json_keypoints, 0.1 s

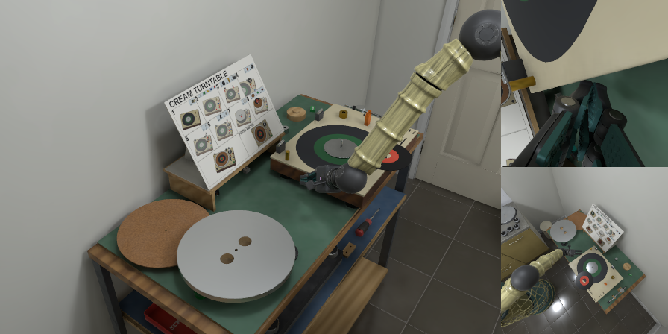R 921 -153 90, 72 -36 -59, -33 57 -75, 3. Base. Camera 414 934 1042, 45 -66 -60, -83 -55 -1
{"arm": {"points": [834.7, -109.3, 161.2, 925.2, -159.4, 99.3, 917.4, -146.2, 81.6]}, "base": [0.0, 0.0, 0.000]}

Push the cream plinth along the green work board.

{"arm": {"points": [836.7, -129.2, 157.0, 926.2, -182.4, 95.9, 917.8, -168.0, 76.5]}, "base": [0.0, 0.0, -0.001]}
